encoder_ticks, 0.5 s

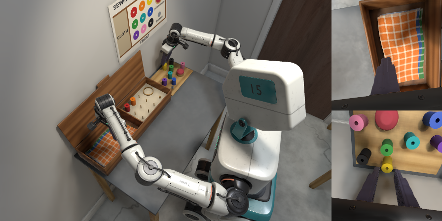R joints 107 61 -101 66 -89 82 -162, 573 -517 78, 25 -6 -97, 24 97 0, 35. L joints 104 8 -89 45 99 -102 -65, 591 95 131, 0 0 -100, 97 -24 0, 0. Torso joints 204. Base. Camera 200 529 1107, 19 -55 -81, -94 -34 1
3261,2748,897,2802,1039,2982,206,35,3236,2134,1031,2563,3170,889,1308,0,204,0,0,2048

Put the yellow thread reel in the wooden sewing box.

3234,2755,895,2814,1035,2952,213,35,3236,2134,1031,2563,3170,889,1308,0,204,0,0,2048
